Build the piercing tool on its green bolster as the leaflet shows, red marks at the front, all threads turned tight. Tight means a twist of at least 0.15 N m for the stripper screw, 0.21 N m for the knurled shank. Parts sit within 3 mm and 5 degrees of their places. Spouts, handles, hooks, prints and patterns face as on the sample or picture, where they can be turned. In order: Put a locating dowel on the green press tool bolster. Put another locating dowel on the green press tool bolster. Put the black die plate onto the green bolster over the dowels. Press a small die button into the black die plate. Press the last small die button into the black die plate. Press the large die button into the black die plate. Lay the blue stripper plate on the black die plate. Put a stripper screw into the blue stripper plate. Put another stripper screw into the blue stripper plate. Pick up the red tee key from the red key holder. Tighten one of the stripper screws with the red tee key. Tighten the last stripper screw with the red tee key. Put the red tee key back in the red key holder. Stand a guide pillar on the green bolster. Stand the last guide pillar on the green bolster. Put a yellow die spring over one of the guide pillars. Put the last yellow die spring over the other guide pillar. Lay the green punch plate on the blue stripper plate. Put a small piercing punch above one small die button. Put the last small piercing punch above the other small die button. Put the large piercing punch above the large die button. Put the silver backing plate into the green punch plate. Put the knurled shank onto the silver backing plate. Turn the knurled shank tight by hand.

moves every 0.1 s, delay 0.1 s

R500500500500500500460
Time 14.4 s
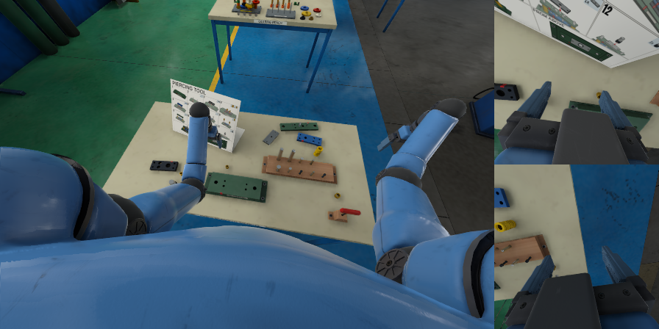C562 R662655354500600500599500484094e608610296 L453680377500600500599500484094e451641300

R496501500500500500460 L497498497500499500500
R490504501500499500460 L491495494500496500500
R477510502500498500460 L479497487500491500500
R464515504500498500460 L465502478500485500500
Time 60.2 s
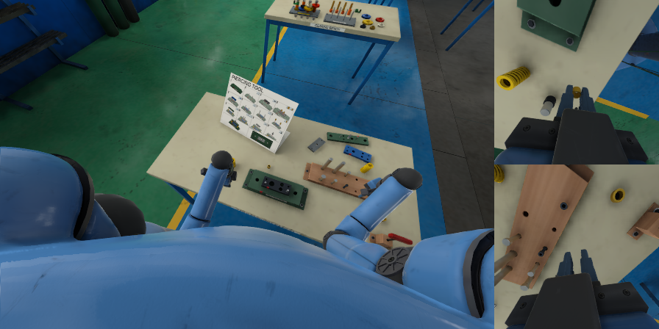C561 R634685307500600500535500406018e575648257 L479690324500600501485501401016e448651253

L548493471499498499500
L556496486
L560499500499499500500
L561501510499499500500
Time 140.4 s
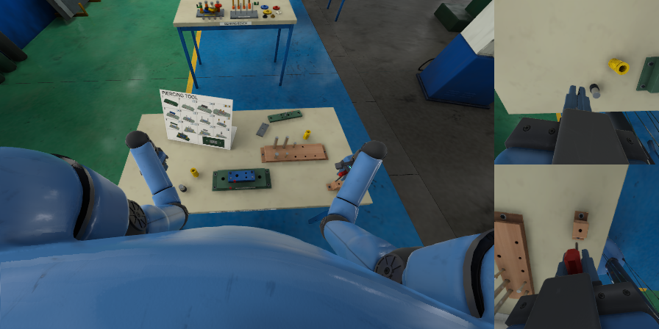C561 R614685335500600500544500410021e574645269 L397685345500600500599500483005e437648279

R459502505500452500500
R459503505500451501500
R459503505500451501500
R459503505500451500500
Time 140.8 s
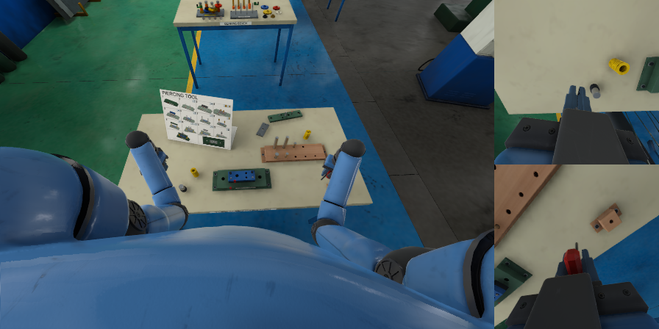C561 R596686337500600500593500463021e567647266 L397685345500600500599500483005e437648279

R459502505500452500500
R459501505500452500500
R459499505500451500500
R460498505500451501500
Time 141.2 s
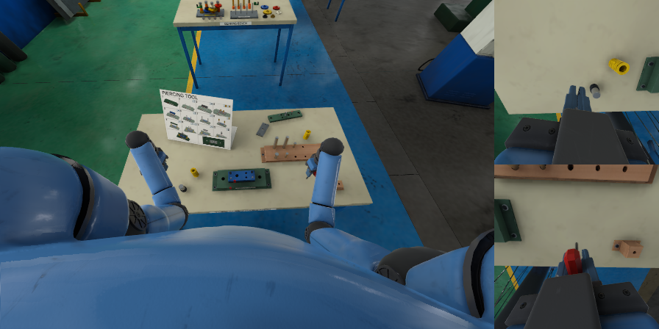C561 R578687340500600500594500535021e562648264 L397685345500600500599500483005e437648279

R460498505500452501500
R459497505500452500500
R459495505500451500500
R460494506500451501500
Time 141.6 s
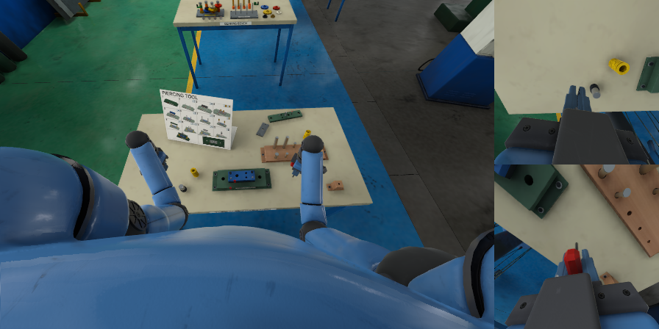C561 R560686342500600500545500589021e557648265 L397685345500600500599500483005e437648279

R460493505500452501500
R459492505500452500500
R459491505500451500500
R459490505500451501500
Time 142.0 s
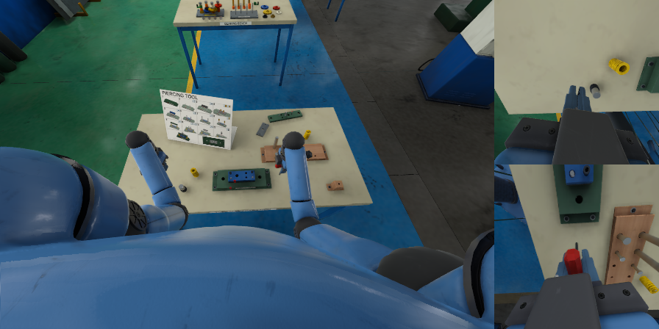C562 R542683344500600500472500596021e552647268 L397685345500600500599500483005e437648279

R459491505500452501500
R460491505500452501500
R460492505500452500500
R461495505500454500500
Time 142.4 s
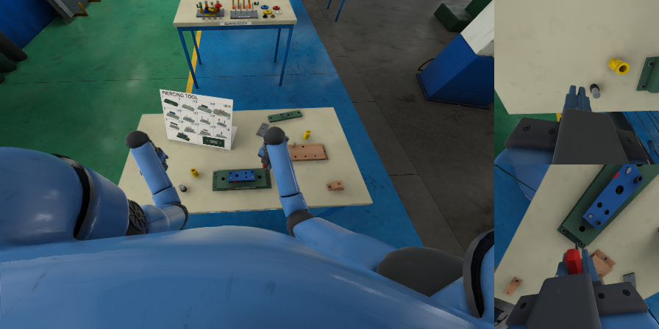C561 R524679346500600500415500552021e546644274 L397685345500600500599500483005e437648279

R465499504500458501500
R476502503500470501500
R487505502500483501500
R494504501500492501500
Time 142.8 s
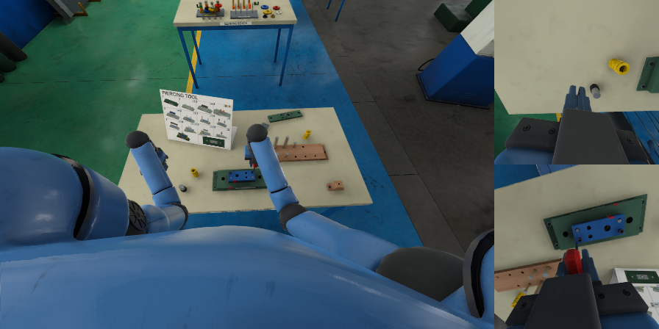C562 R509679348500600499400500494021e540641278 L397685345500600500599500483005e437648279

R498502500501497500500
hold
hold
hold
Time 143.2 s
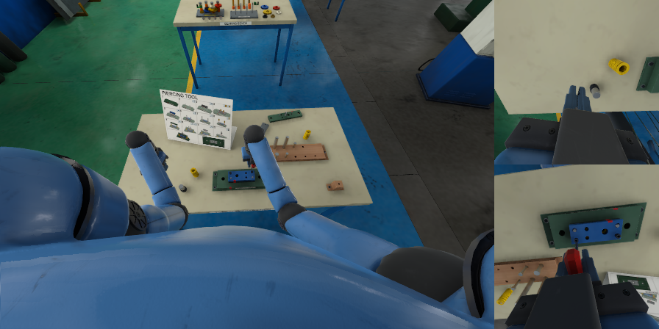C562 R507680348500600500401500486021e539641278 L397685345500600500599500483005e437648279

hold
hold
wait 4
R501506500500502500500
R501512500500504500500
